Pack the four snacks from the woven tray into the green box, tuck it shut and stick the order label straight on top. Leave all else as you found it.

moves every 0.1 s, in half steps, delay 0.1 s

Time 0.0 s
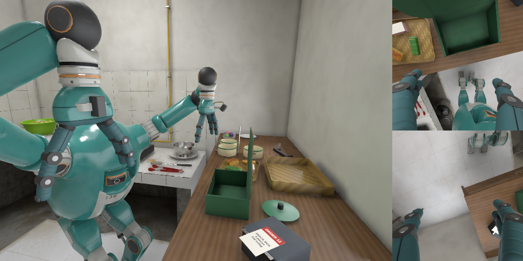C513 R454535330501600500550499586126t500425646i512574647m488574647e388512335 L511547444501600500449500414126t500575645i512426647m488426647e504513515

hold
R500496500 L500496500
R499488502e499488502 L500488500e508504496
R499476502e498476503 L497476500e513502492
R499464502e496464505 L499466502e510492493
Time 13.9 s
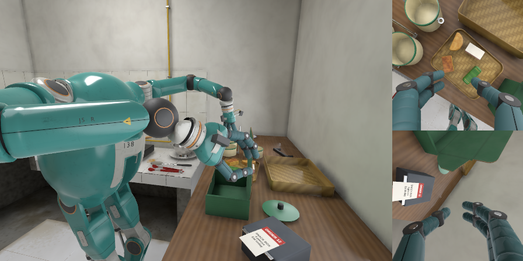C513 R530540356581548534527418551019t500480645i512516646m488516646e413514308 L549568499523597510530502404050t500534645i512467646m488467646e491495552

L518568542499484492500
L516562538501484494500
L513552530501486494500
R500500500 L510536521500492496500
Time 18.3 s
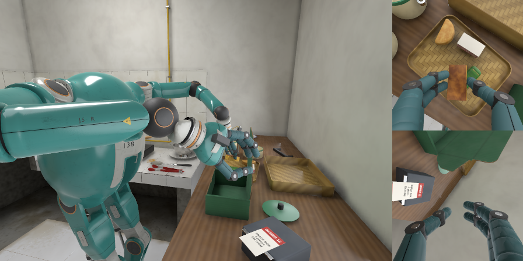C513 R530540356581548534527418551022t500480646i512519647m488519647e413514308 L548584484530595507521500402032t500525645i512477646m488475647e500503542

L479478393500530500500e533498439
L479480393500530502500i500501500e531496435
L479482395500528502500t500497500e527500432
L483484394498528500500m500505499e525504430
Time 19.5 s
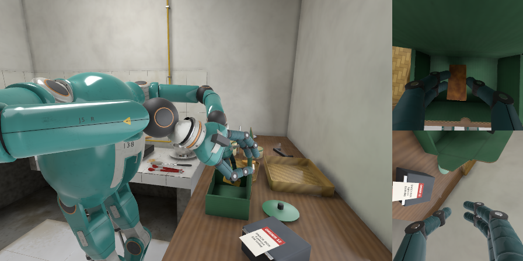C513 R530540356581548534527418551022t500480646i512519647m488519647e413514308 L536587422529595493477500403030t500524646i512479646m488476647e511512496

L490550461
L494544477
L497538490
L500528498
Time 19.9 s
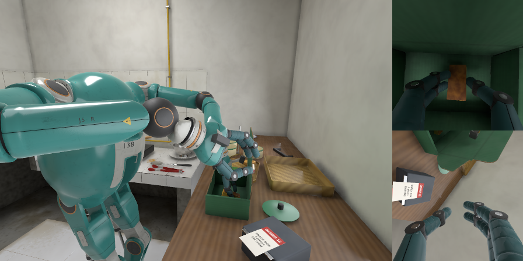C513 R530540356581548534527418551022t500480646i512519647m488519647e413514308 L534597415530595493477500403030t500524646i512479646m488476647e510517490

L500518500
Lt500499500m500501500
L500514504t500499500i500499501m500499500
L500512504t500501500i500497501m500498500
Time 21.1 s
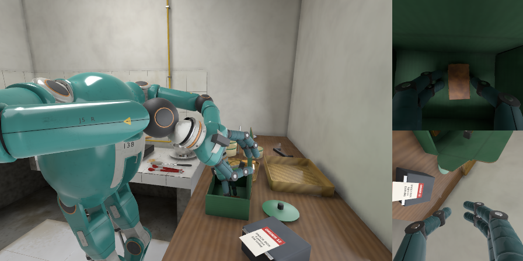C513 R530540356581548534527418551022t500480646i512519647m488519647e413514308 L534601415530595493477500403052t500534646i512462647m488468647e510520489

Li500505500
Li500504500
hold
hold
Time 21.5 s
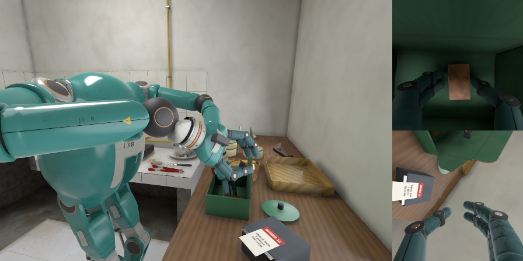C513 R530540356581548534526418551022t500480646i512519647m488519647e413514308 L534601415530595493477500403049t500533646i512467647m488468647e510520489

L500494500
L500484502
L501468506500498500500
L504456517500496500500
L509444533500490500500
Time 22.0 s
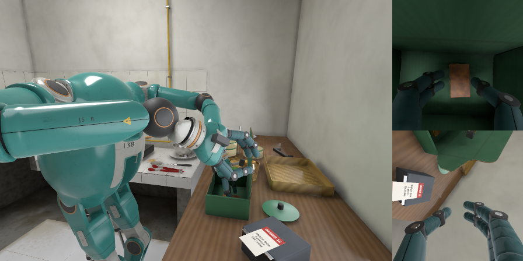C513 R530540356581548534526418551022t500480646i512519647m488519647e413514308 L534596416530595493478500403049t500533646i512468647m488468647e511516492

L512440554502484500500
L517440570502480500500
L518448580500474502500
L517460586500466502500
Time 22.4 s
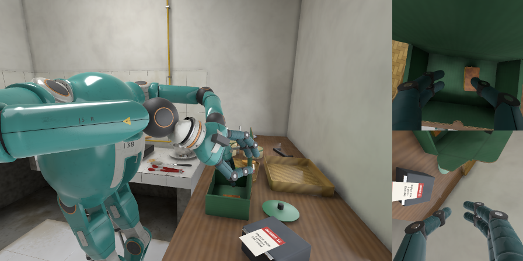C513 R530540356581547534526418551022t500480646i512519647m488519647e413514308 L537583428531595497490500401049t500533646i512468647m488468647e511508504

L515472590500460500500e494472562
L513488592502454500500
L512498594502450500500
L512506596502446500500
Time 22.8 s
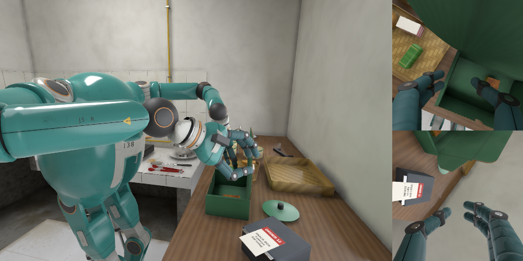C513 R530540356581547534526418551022t500480646i512519647m488519647e413514308 L540578448530595506521500402049t500533646i512468647m488468647e510504517

L516506596502444500500
L525510591500444500500
L538512582500446500500
L553516572502446500500
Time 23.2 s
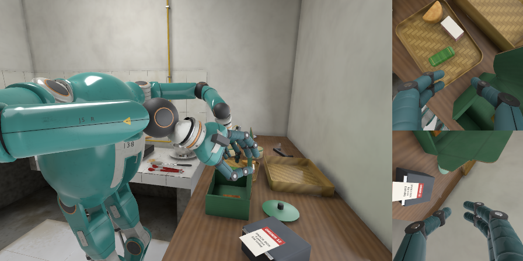C513 R530540356581548534526418551022t500480646i512519647m488519647e413514308 L544580468525595517558500419049t500533646i512468647m488468647e507505527

L568516561502444500500
L581514551502444500500
L586512541500446498500
L583510533500452498500
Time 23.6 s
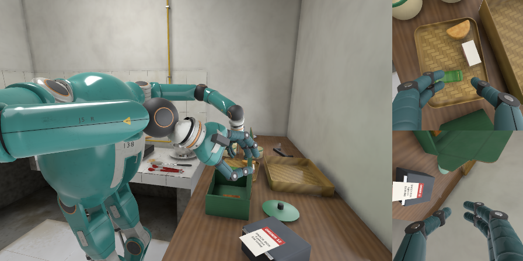C513 R530540356581548534527418551022t500480646i512519647m488519647e413514308 L559583481515595527586501449049t500533646i512468647m488468647e508509523

L572508528500460498500
L552504520500470498500
L533502511502482498500
L517500506502492498500
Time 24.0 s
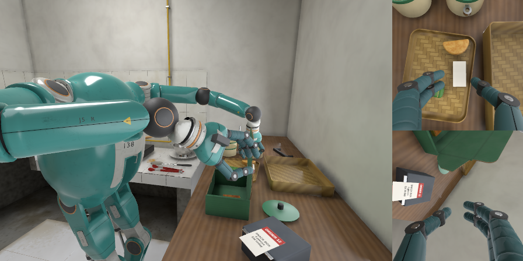C513 R530540356581548534527418551022t500480646i512519647m488519647e413514308 L571585486508595529596501472049t500533646i512468647m488468647e510512515

L506500503
hold
hold
L498512500t500499500i500501500m500502500
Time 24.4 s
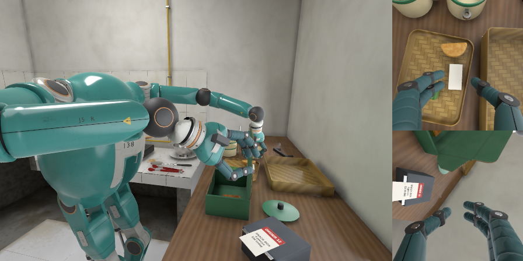C513 R530540356581548534527418551022t500480646i512519647m488519647e413514308 L573585487507595531597500476049t500533646i512468647m488468647e510513512

L496524502498500500500m500501500
L494540503
L494550503
L496554502
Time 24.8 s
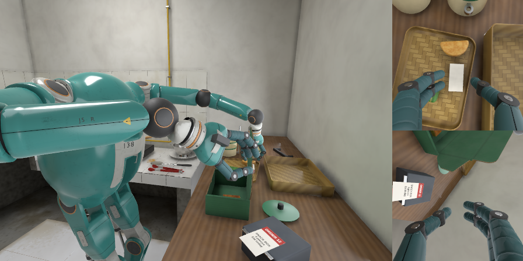C513 R530540356581548534527418551022t500480646i512519647m488519647e413514308 L573590487507595530597500476047t500533646i512468647m488468647e510515513

L498548502
L500534500
L500522500
L500510500
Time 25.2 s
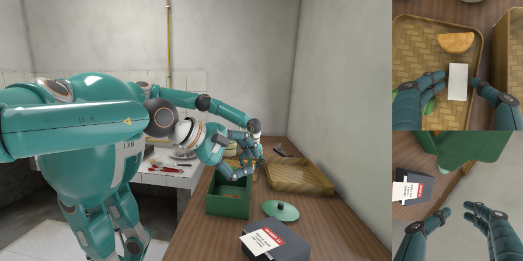C513 R530540356581548534527418551022t500480646i512519647m488519647e413514308 L572599487508595530597500476047t500532645i512468647m488468647e510520511

hold
Lt500496501i500506500m500506500
hold
Lt500496500i500506499m500506499
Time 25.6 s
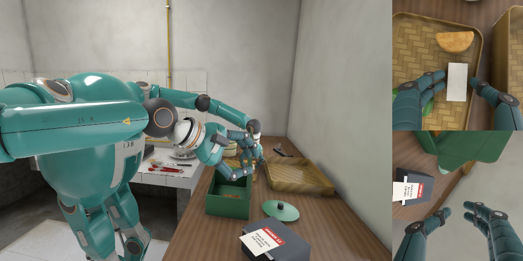C513 R530540356581548534527418551022t500480646i512519647m488519647e413514308 L572600487509595530597498476042t500530645i512471647m488471647e510520511

L496510502t500495500i500506500m500506500
Lt500495500i500506500m500506500
Lt500495500m500505500
Lt500495500i500506500m500506500
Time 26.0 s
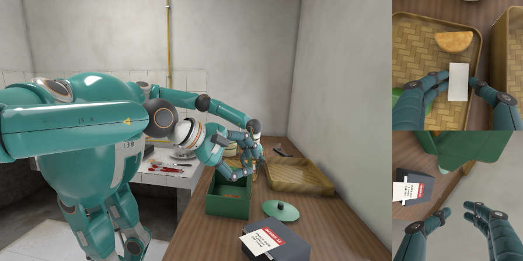C513 R530540356581548534527418551022t500480646i512519647m488519647e413514308 L573600487509595529597498476035t500529646i512477647m488477647e510520511

Lt500498499i500502499m500502499
Lt500495499i500503499m500503499
Li500502499
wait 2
L496502502500502504500
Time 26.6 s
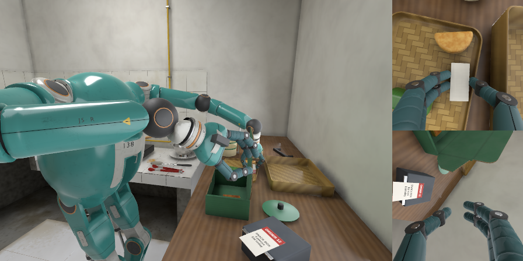C513 R530540356581548534527418551022t500480646i512519647m488519647e413514308 L573600487509595529597498476033t500529645i512480647m488480647e510520511

L494492501500504504500
L494472501502508502500t500495499
L490452497502514502500t500496499
L477448492500524502500t500497499
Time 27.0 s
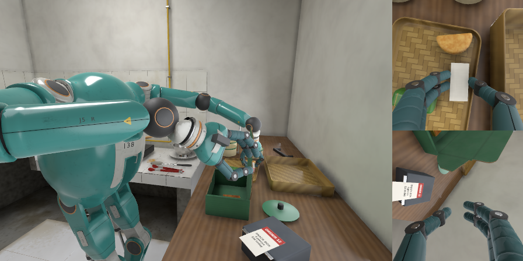C513 R530539356581547534526418551022t500480646i512519647m488519647e413514308 L571594487510595529595499470031t500527645i512480647m488480647e510517515

L459454486500532502500e493454548
L442460480500542502500
L428470472500548502500t500497499i500503499m500503499
L425472464500552502500
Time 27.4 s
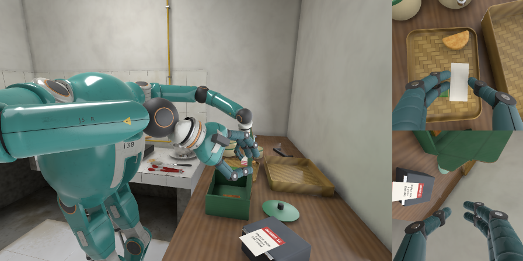C513 R530540356581547534526418551022t500480646i512519647m488519647e413514308 L560585483518595525582500443030t500527645i512480647m488480647e507508526

L430474457500554502500
L439474447500554502500
L448478438500554502500
L459482429500554502500
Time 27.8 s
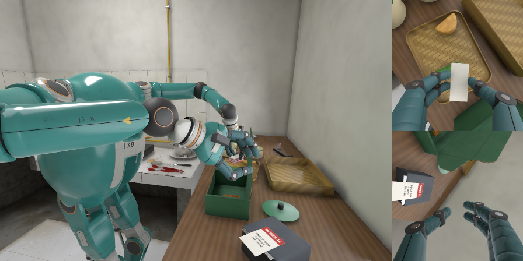C513 R530540356581547534526418551022t500480646i512519647m488519647e413514308 L547580472526595517554500416030t500527645i512480646m488480646e506504529

L468486422498554502500
L476490419498554502500
L480496418500552502500
L483498416500552502500e513498453
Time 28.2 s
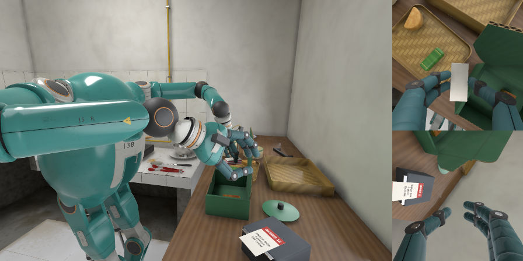C513 R530540356581548534527418551022t500480646i512519647m488519647e413514308 L542578454529595505517500401030t500527645i512480646m488480646e508504522

L485500416498552502500
L486510424498546500500
L487524434498538500500
L489544449500524500500
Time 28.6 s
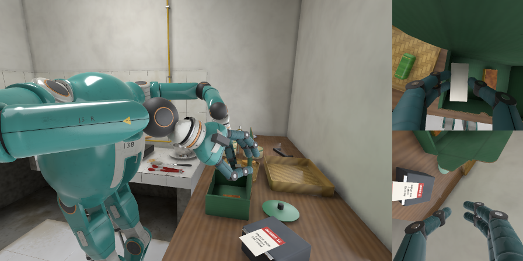C513 R530540356581548534527418551022t500480646i512519647m488519647e413514308 L538580437529596495482500402029t500527645i512480646m488480646e511505512

L490558461500514500500
L491566473
L494566483
L497556492
